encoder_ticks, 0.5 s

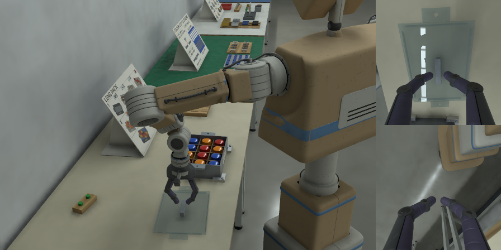R joints 89 54 -122 128 -63 -20 82, 250 -321 96, 0 1 -100, 21 98 1, 8, tips 0 -13 146, 0 12 146. L joints 77 75 -120 123 -54 -25 4, 205 414 56, 0 0 -100, 59 81 0, 21, tips 0 19 146, 0 -19 147. Torso joints 596. Base. Camera -808 948 933, 77 -43 -46, -51 -86 -4
3065,2658,657,3508,1333,1818,2982,8,0,-13,146,0,12,146,2926,2904,687,3445,1431,1769,2097,21,0,19,146,0,-19,147,596,0,0,2048

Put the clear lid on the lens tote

3065,2658,657,3509,1333,1818,2982,8,0,-13,146,0,12,147,2896,2879,682,3416,1469,1760,2083,22,0,19,146,0,-19,147,596,0,0,2048
